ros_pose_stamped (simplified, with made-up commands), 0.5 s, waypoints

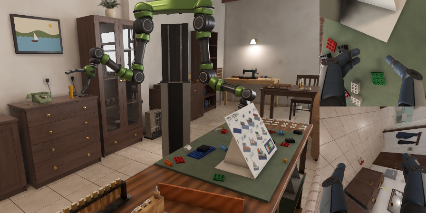R 467 -592 1216, 61 -60 -52, 36 -38 85, 126, tips 0 -75 146, 12 74 147, -12 74 147. L 371 489 879, 29 27 -92, -22 -92 -33, 59, tips 0 39 145, 12 -37 146, -12 -37 147. Base. Camera 1843 134 1350, -97 -14 -20, -13 99 -3
right_pose: {position: {x: 0.4673, y: -0.5923, z: 1.2162}, orientation: {x: 0.807, y: 0.333, z: 0.192, w: 0.448}}
right_gripper: {position: 0.1261}
right_thumb: {thumb_x: 0.0000, thumb_y: -0.0749, thumb_z: 0.1456}
right_index: {index_x: 0.0115, index_y: 0.0737, index_z: 0.1467}
right_middle: {middle_x: -0.0115, middle_y: 0.0737, middle_z: 0.1467}
left_pose: {position: {x: 0.3714, y: 0.4889, z: 0.8790}, orientation: {x: -0.971, y: 0.134, z: -0.126, w: 0.154}}
left_gripper: {position: 0.0585}
left_thumb: {thumb_x: 0.0000, thumb_y: 0.0387, thumb_z: 0.1453}
left_index: {index_x: 0.0115, index_y: -0.0368, index_z: 0.1461}
left_middle: {middle_x: -0.0115, middle_y: -0.0371, middle_z: 0.1468}
base: {forward: 0.0000, left: 0.0000, turn_left: 0.000}

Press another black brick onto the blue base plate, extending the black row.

right_pose: {position: {x: 0.4673, y: -0.5921, z: 1.2163}, orientation: {x: 0.807, y: 0.333, z: 0.193, w: 0.448}}
right_index: {index_x: 0.0115, index_y: 0.0736, index_z: 0.1468}
right_middle: {middle_x: -0.0115, middle_y: 0.0736, middle_z: 0.1468}
left_pose: {position: {x: 0.3558, y: 0.5472, z: 0.8776}, orientation: {x: -0.966, y: -0.210, z: -0.087, w: 0.123}}
left_gripper: {position: 0.0584}
left_thumb: {thumb_x: 0.0000, thumb_y: 0.0379, thumb_z: 0.1446}
left_index: {index_x: 0.0115, index_y: -0.0374, index_z: 0.1461}
left_middle: {middle_x: -0.0115, middle_y: -0.0370, middle_z: 0.1469}
base: {forward: 0.0001, left: 0.0000, turn_left: 0.000}
